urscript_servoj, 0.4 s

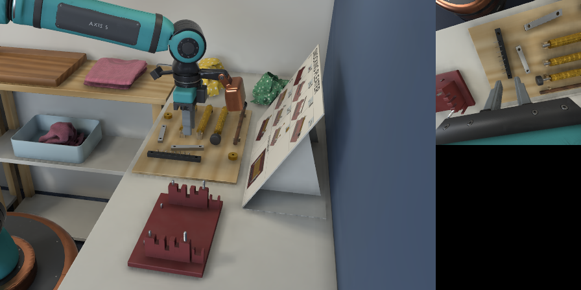R joints -28 -1 106 0 74 18, 574 272 108, 2 1 -100, -17 98 0, 26. Camera 984 -684 688, -28 81 -52, 94 34 2
servoj([-0.4879, -0.0207, 1.8584, -0.0038, 1.2834, 0.3151])
rq_move(194)

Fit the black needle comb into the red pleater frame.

servoj([-0.4865, -0.0078, 1.8672, 0.0016, 1.2789, 0.3078])
